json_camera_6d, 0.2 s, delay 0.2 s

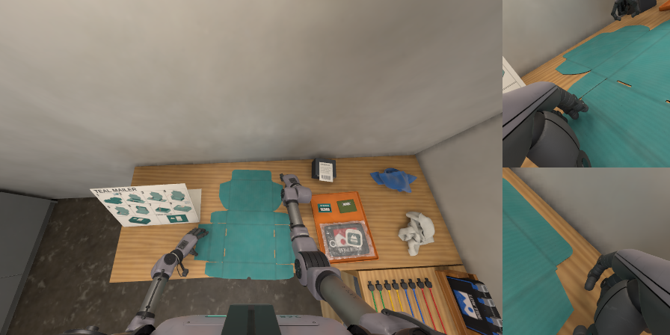R 198 105 993, 0 36 93, -21 -91 35, 29, tips 16 17 108, 24 77 110, 5 44 74, -11 40 66, -27 37 60. L -267 401 888, 26 37 89, -33 90 -28, 96, tips 15 12 123, 26 -105 124, 5 -106 125, -16 -106 122, -40 -102 103. Base. Head 0 69. Camera 1793, 0 -36 -93
{"right": {"position": [0.198, 0.105, 0.993], "rotation": [-0.977, 0.197, -0.077, -0.211, -0.911, 0.353], "gripper": 0.029, "thumb": [0.016, 0.017, 0.108], "index": [0.024, 0.077, 0.110], "middle": [0.005, 0.044, 0.074], "ring": [-0.011, 0.040, 0.066], "little": [-0.027, 0.037, 0.060]}, "left": {"position": [-0.267, 0.401, 0.888], "rotation": [0.906, 0.221, -0.360, -0.330, 0.902, -0.277], "gripper": 0.096, "thumb": [0.015, 0.012, 0.123], "index": [0.026, -0.105, 0.124], "middle": [0.005, -0.106, 0.125], "ring": [-0.016, -0.106, 0.122], "little": [-0.040, -0.102, 0.103]}, "base": [0.000, 0.000, 0.000], "head": [0.000, 1.200]}

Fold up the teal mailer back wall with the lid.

{"right": {"position": [0.198, 0.108, 0.997], "rotation": [-0.977, 0.197, -0.077, -0.211, -0.912, 0.353], "gripper": 0.029, "thumb": [0.015, 0.016, 0.108], "index": [0.023, 0.077, 0.110], "middle": [0.005, 0.044, 0.074], "ring": [-0.011, 0.041, 0.066], "little": [-0.027, 0.037, 0.060]}, "left": {"position": [-0.267, 0.403, 0.893], "rotation": [0.907, 0.222, -0.358, -0.331, 0.902, -0.278], "gripper": 0.096, "thumb": [0.015, 0.012, 0.123], "index": [0.026, -0.105, 0.124], "middle": [0.005, -0.106, 0.125], "ring": [-0.016, -0.106, 0.122], "little": [-0.040, -0.102, 0.103]}, "base": [0.000, 0.000, 0.000], "head": [-0.001, 1.200]}
